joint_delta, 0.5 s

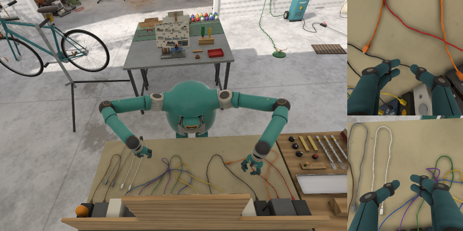R joints 118 92 -99 117 117 -86 -46, 367 -307 993, -22 6 -97, 1 100 6, 22, tips 0 -20 146, 12 19 147, -12 19 146. L joints 95 89 -79 107 103 -75 -95, 467 328 951, 5 -11 -99, 69 72 -4, 21, tips 0 20 146, 12 -18 147, -12 -18 147. Torso joints 450. Base. Camera 974 -5 2038, -67 -9 -74, -2 99 -10

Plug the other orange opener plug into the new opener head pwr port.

R500500500500500500501501t500501500i500500500m500500500 L502486495699478524365501t500500500i500499500m500499500
